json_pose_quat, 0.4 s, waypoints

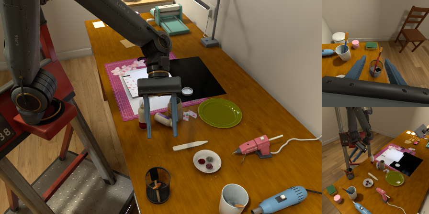R 555 16 1004, 39 -67 -63, -86 -51 0, 64. Camera 767 -433 1555, -32 67 -67, 90 43 0
{"arm": {"position": [0.555, 0.016, 1.004], "rotation": [0.214, 0.782, -0.449, 0.375], "gripper": 0.064}}

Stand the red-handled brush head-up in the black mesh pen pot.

{"arm": {"position": [0.555, 0.020, 1.011], "rotation": [0.207, 0.790, -0.451, 0.360], "gripper": 0.123}}
